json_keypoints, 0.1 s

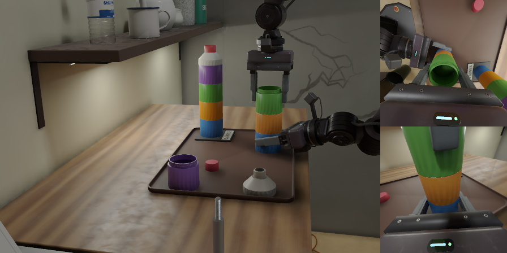R 498 59 35, 96 5 -28, 6 -100 0, 68. L 493 59 150, 0 0 -100, 95 30 0, 68. Base. Camera -54 1026 393, 62 -73 -28, -77 -64 -3
{"right": {"points": [382.5, 52.5, 68.7, 495.1, 102.9, 35.2, 500.1, 15.3, 35.4]}, "left": {"points": [493.2, 59.7, 270.3, 535.2, 72.7, 150.2, 451.0, 46.3, 150.4]}, "base": [0.0, 0.0, 0.000]}

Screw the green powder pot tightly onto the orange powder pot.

{"right": {"points": [382.4, 52.6, 68.9, 495.2, 98.8, 35.7, 499.8, 19.9, 35.9]}, "left": {"points": [492.3, 59.8, 269.7, 532.7, 53.2, 150.0, 453.2, 65.3, 149.5]}, "base": [0.0, -0.1, 0.000]}
